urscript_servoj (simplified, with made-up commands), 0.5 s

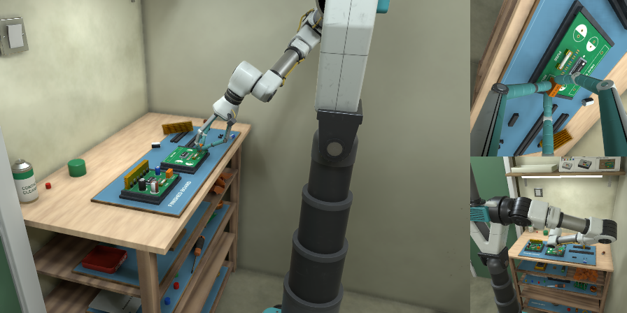R joints 38 74 -91 133 9 -59 84, 426 -284 49, 48 1 -88, 88 2 48, 11, tips 0 -1 198, 16 8 199, -16 7 199. Torso joints 480. Base. Camera 17 828 567, 23 -88 -42, -96 -27 3
servoj([0.6584, 1.2991, -1.5865, 2.3266, 0.1600, -1.0272, 1.4704])
rq_move(238)
set_thumb([0.000, -0.001, 0.198])
set_index([0.016, 0.008, 0.199])
set_middle([-0.016, 0.007, 0.199])
set_torso([0.480])
set_base([0.000, 0.000, 0.0000])

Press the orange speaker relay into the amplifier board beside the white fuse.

servoj([0.6518, 1.2915, -1.5865, 2.3128, 0.1539, -1.0202, 1.4736])
rq_move(225)
set_thumb([0.000, 0.008, 0.195])
set_index([-0.021, -0.002, 0.183])
set_middle([0.021, -0.003, 0.182])
set_base([0.000, 0.000, 0.0001])
